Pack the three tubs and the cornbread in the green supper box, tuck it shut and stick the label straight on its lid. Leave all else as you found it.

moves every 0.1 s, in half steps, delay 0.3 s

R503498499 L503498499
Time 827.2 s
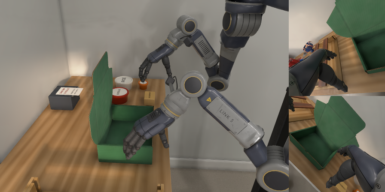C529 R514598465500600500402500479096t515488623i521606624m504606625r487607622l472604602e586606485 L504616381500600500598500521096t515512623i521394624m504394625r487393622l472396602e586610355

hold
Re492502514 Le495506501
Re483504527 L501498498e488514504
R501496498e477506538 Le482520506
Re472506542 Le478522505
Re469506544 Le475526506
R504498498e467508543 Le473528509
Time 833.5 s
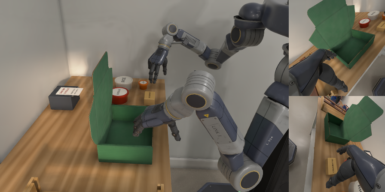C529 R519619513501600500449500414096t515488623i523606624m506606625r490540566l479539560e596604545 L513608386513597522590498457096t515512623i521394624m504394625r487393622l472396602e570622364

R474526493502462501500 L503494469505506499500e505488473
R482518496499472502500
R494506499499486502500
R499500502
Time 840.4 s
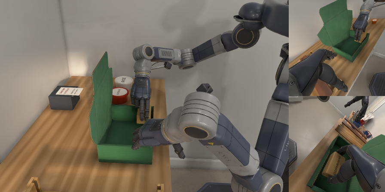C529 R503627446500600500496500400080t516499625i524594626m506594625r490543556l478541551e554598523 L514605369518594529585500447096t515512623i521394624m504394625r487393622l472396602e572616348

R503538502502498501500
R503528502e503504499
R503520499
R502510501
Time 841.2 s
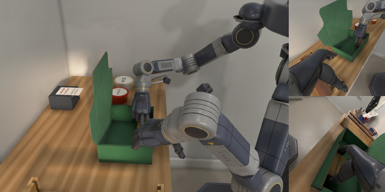C529 R503644446500600500497500400080t515499625i524594626m506594625r490543556l478541551e558604521 L514605369518594529585500447096t515512623i521394624m504394625r487393622l472396602e572616348

R502500501500500500500t500499500i500501500m500501500
Rt500498500i500503500m500503500
Rt500497500i500504500m500504500
Rt500497500i500504500m500504500
Ri500503500m500504500r500499502l500499501
Ri500502500m500503500r500496504l500499504
R503494499t501499500r500499505l500499503
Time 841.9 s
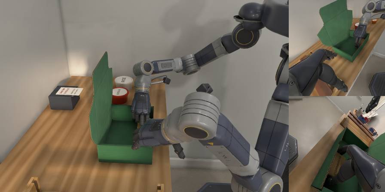C529 R503644447500600500497500400088t514495624i524598625m506598625r490543556l478541551e559604521 L514605369518594529585500447096t515512623i521394624m504394625r487393622l472396602e572616348

R503478499r500499503l501499505
R502460501r500500502l501499504
R502444501r500500502l501499504
R501432505500502500500r500500502l500500502
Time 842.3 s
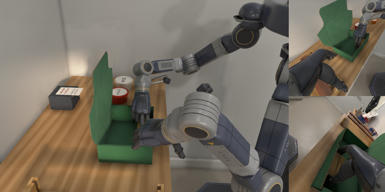C529 R503643446500600500497500400093t515493624i524601625m506601625r490541560l478540555e559604521 L514605369518594529585500447096t515512623i521394624m504394625r487393622l472396602e572616348

R502428527500506500500i500501500r500500502e491472523
R502434555500512500500r500500502l500500501e508476537
R500462584500518500500r500500502e531494545
R501492606500522500500r500500502e551508547
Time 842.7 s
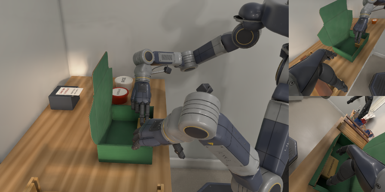C529 R503630447500600500496500400094t515492624i524601625m506601625r490541563l478539559e556600523 L514605369518594529585500447096t515512623i521394624m504394625r487393622l472396602e572616348

R501506613498524499500e560514544
R500506612500526500500e557512537
R501506610501526498500e553510532
R501506610501524498500e551506528
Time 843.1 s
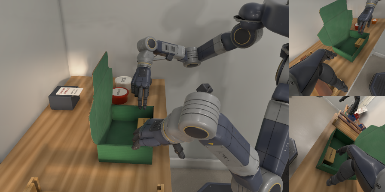C529 R502624467500600500481500402094t515492624i524602625m506601625r490541565l478539560e562598532 L514605369518594529585500447096t515512623i521394624m504394625r487393622l472396602e572616348

R500506612500524500500e545502525
R500506612502524501500e542500523
R501504610502524501500e537498520
R501504610500524500500e532494517
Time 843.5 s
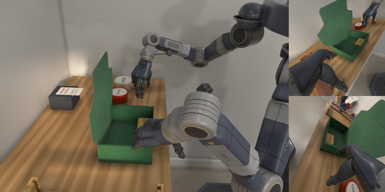C529 R502625492500600499462500407094t515492624i524602625m506601625r490541566l478539560e575601540 L514605369518594529585500447096t515512623i521394624m504394625r487393622l472396602e572616348

R501506610501524498500e526492516
R501506610503526499500e521490515
R501504610502526501500e517486515
R500504608500524500500e512484514
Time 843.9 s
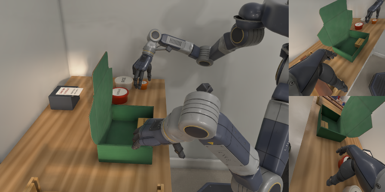C529 R501627517500600499445499416094t515492624i524602625m506601625r490541566l478539560e584601545 L514605369518594529585500447096t515512623i521394624m504394625r487393622l472396602e572616348

R500504592500520500500
R501502568502516501500
R502500536
hold
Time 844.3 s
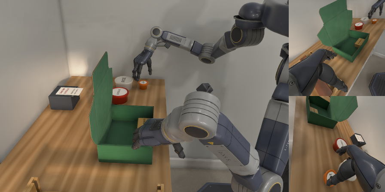C529 R501628539500600499432500427094t515492624i524602625m506601625r490541566l478539560e588598548 L514605369518594529585500447096t515512623i521394624m504394625r487393622l472396602e572616348

R501498498
hold
R501498498
hold
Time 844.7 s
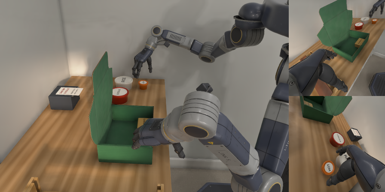C529 R500628548500600500427500432094t515492624i524602625m506601625r490541566l478539560e589597549 L514605369518594529585500447096t515512623i521394624m504394625r487393622l472396602e572616348

hold
R502498497
hold
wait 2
R501520498500502500500t500505500i500495500m500495500
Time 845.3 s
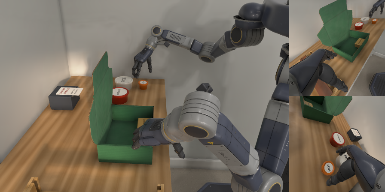C529 R500628548500600500427500432094t515492624i524602625m506601625r490541566l478539560e588597549 L514605369518594529585500447096t515512623i521394624m504394625r487393622l472396602e572616348

R503542499500504500500
R503552499500504500500t500505500i500496500m500495500
R502552501500504500500t499500500i499500500m501499500
R503548499500504500500t500505501i500497500m500497500r500500499l501500499e506514490
R503542499500504500500t500502500m500498500r500499500l501500500
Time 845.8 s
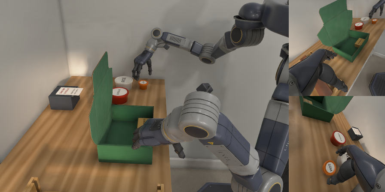C529 R500632548500600500426500433088t515495625i524598626m506598625r490541566l478539560e589599548 L514605369518594529585500447096t515512623i521394624m504394625r487393622l472396602e572616348

R503524499t500503500i500499500
Rt500506500i500498500m500496500r500500499l500500499
Rt499500500i500499500m500499500r500501500l499500500
Rt500498500r500500501l500500501
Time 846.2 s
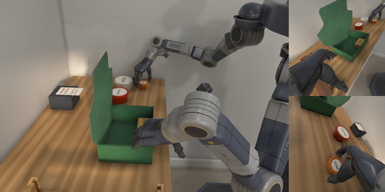C529 R500644548500600500424500435079t515500625i524594626m506594625r490540565l479539559e590603545 L514605369518594529585500447096t515512623i521394624m504394625r487393622l472396602e572616348

Rt500501500i500497500m500496500l500500501
Ri500496500
Ri500496500m500495500
Rt500502500i500496500m500495500
Rt500502500i500495500m500495500
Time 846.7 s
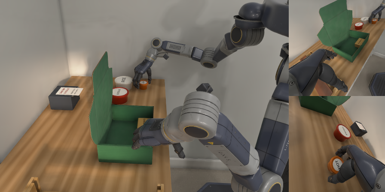C529 R501645548500600500424500435076t515501625i524593626m506592625r490540566l479539560e591603545 L514605369518594529585500447096t515512623i521394624m504394625r487393622l472396602e572616348

Rt500502500m500495500
Rt500502500i500495500m500495500
Rt500502500i500495500m500495500
Rt500503500i500495500m500495500
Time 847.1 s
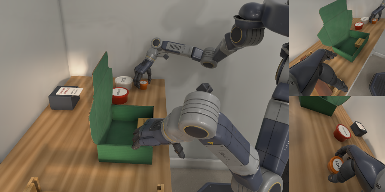C529 R501645548500600500424500435066t515505625i524586625m506584625r490540566l479539560e591603545 L514605369518594529585500447096t515512623i521394624m504394625r487393622l472396602e572616348

Ri500495500m500495500
Rt500503500i500495500m500495500
Rt500503500i500495500m500495500
Rt500503500i500495500m500495500
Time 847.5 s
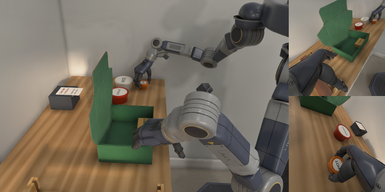C529 R501645548500600500424500435057t515507625i524580626m506578625r490540566l479539560e591603545 L514605369518594529585500447096t515512623i521394624m504394625r487393622l472396602e572616348

Rt500499500i500495500m501500500
Ri500495500
Ri500494500
Rt500503499i500499499m500498499
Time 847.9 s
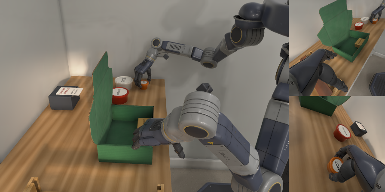C529 R501645548500600500424500435049t515510625i524574626m506573626r490540566l479539560e591603545 L514605369518594529585500447096t515512623i521394624m504394625r487393622l472396602e572616348

Rt500509499i500498499m499495499r500500498l500500498
Rt501513499i499497499m499494498r500500497l501500497
Ri499495499m500494499r500500497
R503496499t501512500i499492499m500492499r500500497l501501497
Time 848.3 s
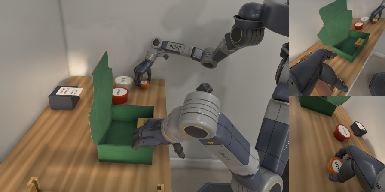C529 R501645548500600500424500435049t515508625i524570626m507573625r490540566l479539560e591603545 L514605369518594529585500447096t515512623i521394624m504394625r487393622l472396602e572616348

R503476499r500500497
R501454498t500511499m500492498r500500497l500500498
R501438494t500512499r500500497l500500498
R501430487
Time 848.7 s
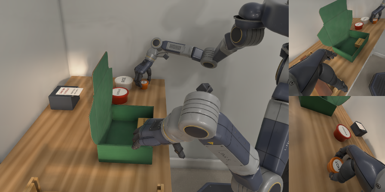C529 R501645548500600500424500435044t515512624i524570625m506572625r490540563l479539557e591603545 L514605369518594529585500447096t515512623i521394624m504394625r487393622l472396602e572616348

R501430463500496500500r500501497l500501498e496480514
R502436438500492500500
R503458418500486500500
R504480402500482500500r499501499l500501498
